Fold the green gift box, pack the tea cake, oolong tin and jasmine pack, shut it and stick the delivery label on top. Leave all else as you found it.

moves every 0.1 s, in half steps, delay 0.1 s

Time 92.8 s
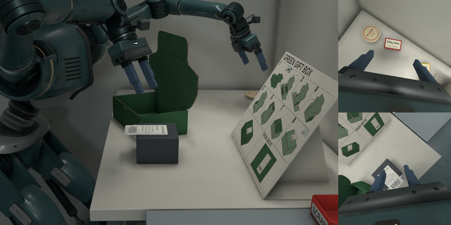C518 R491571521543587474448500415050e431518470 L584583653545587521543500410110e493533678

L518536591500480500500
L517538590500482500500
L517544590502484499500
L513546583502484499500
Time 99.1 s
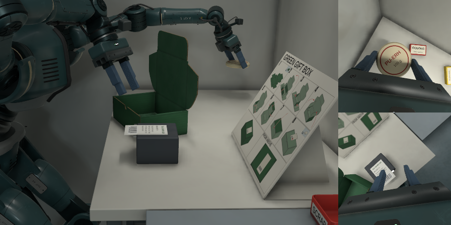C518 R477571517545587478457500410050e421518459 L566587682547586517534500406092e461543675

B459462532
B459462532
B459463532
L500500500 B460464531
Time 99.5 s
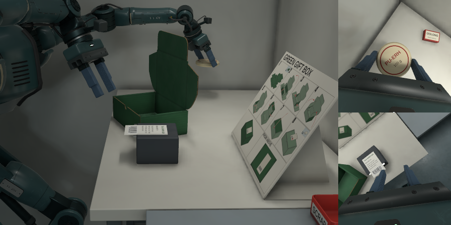C518 R463571511547587483465500406050e413518448 L536587684545586522543500410092e432543667

B463466529
B466469527
B470473524
B474477520
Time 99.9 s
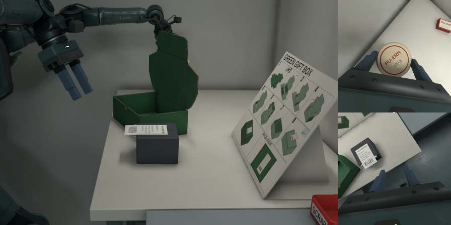C518 R451571505548587487474500404050e407518438 L509587683543586526551500414092e408543658

B479481516
B484486512
B491492507
hold
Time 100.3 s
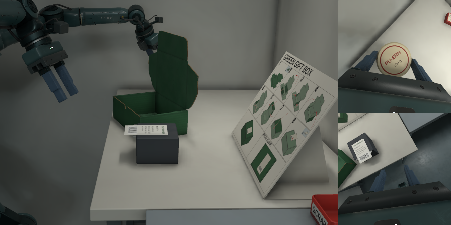C518 R445571501549587489478500402050e405518433 L495586682542586528555500416092e397543653

hold
hold
hold
L495498496
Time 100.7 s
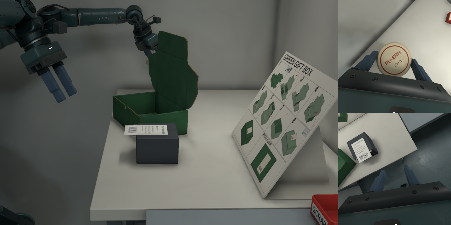C518 R445571501549587489478500402050e405518433 L495587682542586528555500416092e397543653

L469502478500502500500
L442504459500504500500
L425504449500504500500
L418506441498504501500
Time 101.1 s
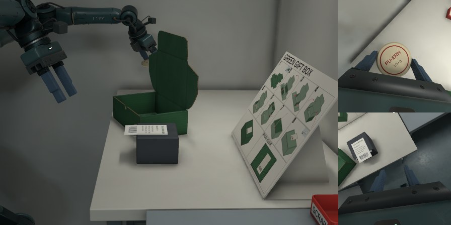C518 R445571501549587489478500402050e405518433 L486587676543586527553500415092e385541661

L416508437498506501500
L418506436
L433506435501504502500
L450506429501506502500
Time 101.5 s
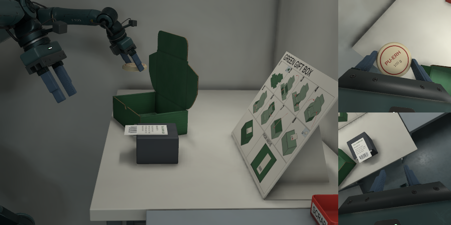C518 R445571501549587489478500402050e405518433 L469588663544586525551500414092e371543668

L475506424e499490498
L496504420498502501500e523480487
L519504416498502501500
L536506410500504500500
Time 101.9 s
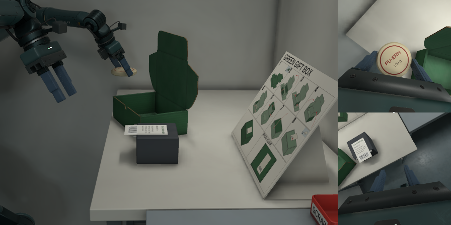C518 R445571501549587489478500402050e405518433 L465590646544587524548500412092e375540666

L547506409
L550504407
L550504409500502500500
L551504408e571484439
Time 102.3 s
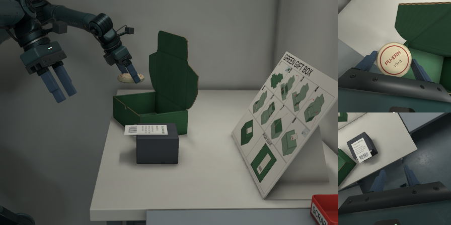C518 R445571501549587489478500402050e405518433 L475591626544587524547500412092e392536655

L551504408500504500500e568486434
L551504408e565492428
L547512418e556502433
L541524431499502498500e547508441
